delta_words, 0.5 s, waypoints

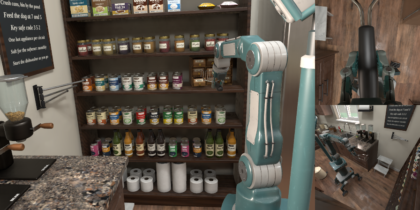R 272 279 1246, -2 87 49, 100 1 4, 24. Base. Camera 565, -1 28 96, 100 5 0

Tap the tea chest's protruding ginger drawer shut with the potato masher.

R down 1 away 2 tipaway 0 close 24 B511415500
